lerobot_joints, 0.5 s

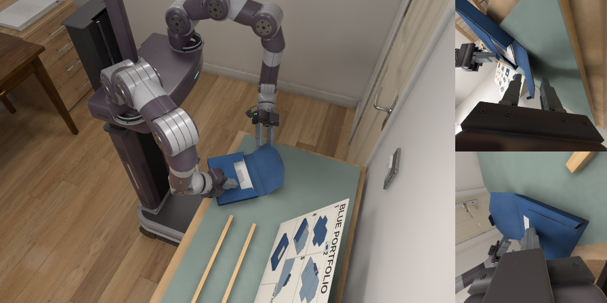R joints 31 60 28 109 -69 -57 70, 390 -184 53, 51 61 -61, -39 -47 -79, 0. L joints 2 63 28 93 -74 -61 32, 439 17 62, 26 -83 -50, 70 51 -50, 39. Torso joints 846. Base. Camera 624 -751 1012, -25 57 -79, 93 38 -2
{"right_j1.pos": 31.1, "right_j2.pos": 59.8, "right_j3.pos": 28.4, "right_j4.pos": 108.8, "right_j5.pos": -69.2, "right_j6.pos": -56.7, "right_j7.pos": 69.7, "right_grip.pos": 0, "left_j1.pos": 2.4, "left_j2.pos": 63.0, "left_j3.pos": 27.6, "left_j4.pos": 92.5, "left_j5.pos": -73.6, "left_j6.pos": -61.0, "left_j7.pos": 31.7, "left_grip.pos": 42, "t1.pos": 846.4, "forward.pos": 0.0, "left.pos": 0.0, "turn_left.pos": 0.0}

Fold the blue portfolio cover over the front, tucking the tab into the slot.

{"right_j1.pos": 31.1, "right_j2.pos": 60.0, "right_j3.pos": 28.4, "right_j4.pos": 108.6, "right_j5.pos": -69.2, "right_j6.pos": -56.6, "right_j7.pos": 69.8, "right_grip.pos": 0, "left_j1.pos": -2.5, "left_j2.pos": 61.4, "left_j3.pos": 29.4, "left_j4.pos": 94.4, "left_j5.pos": -67.7, "left_j6.pos": -62.1, "left_j7.pos": 29.7, "left_grip.pos": 0, "t1.pos": 846.1, "forward.pos": 0.0, "left.pos": -0.1, "turn_left.pos": 0.0}
